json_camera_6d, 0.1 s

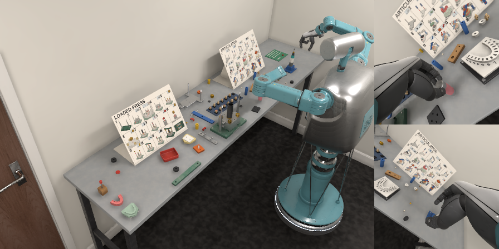R 787 -514 2299, 0 76 65, -74 -43 51, 25, tips 15 19 124, 15 74 126, 7 43 74. L 490 -216 2281, 0 76 65, 75 43 -51, 18, tips 15 -31 124, 23 -65 125, 6 -64 125. Base. Camera 1388, 0 -76 -64
{"right": {"position": [0.787, -0.514, 2.299], "rotation": [-0.667, 0.487, -0.564, -0.745, -0.433, 0.508], "gripper": 0.025, "thumb": [0.015, 0.019, 0.124], "index": [0.015, 0.074, 0.126], "middle": [0.007, 0.043, 0.074]}, "left": {"position": [0.490, -0.216, 2.281], "rotation": [0.664, -0.483, 0.571, 0.748, 0.427, -0.508], "gripper": 0.018, "thumb": [0.015, -0.031, 0.124], "index": [0.023, -0.065, 0.125], "middle": [0.006, -0.064, 0.125]}, "base": [0.000, 0.000, 0.000]}

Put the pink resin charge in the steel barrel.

{"right": {"position": [0.787, -0.514, 2.299], "rotation": [-0.667, 0.487, -0.564, -0.745, -0.434, 0.507], "gripper": 0.024, "thumb": [0.015, 0.019, 0.124], "index": [0.015, 0.074, 0.126], "middle": [0.007, 0.043, 0.074]}, "left": {"position": [0.488, -0.239, 2.259], "rotation": [0.663, -0.483, 0.571, 0.748, 0.428, -0.507], "gripper": 0.003, "thumb": [0.016, -0.037, 0.123], "index": [0.023, -0.060, 0.124], "middle": [0.006, -0.061, 0.124]}, "base": [0.000, 0.000, 0.000]}
